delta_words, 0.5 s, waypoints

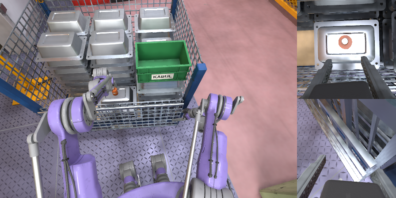R 210 1062 433, -62 77 18, 52 23 82, 80. L -254 842 556, -4 95 31, 99 0 12, 56. Camera 1445, 0 88 48, 100 0 0

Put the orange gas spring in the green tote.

L left 8 down 92 away 50 tipaway 2
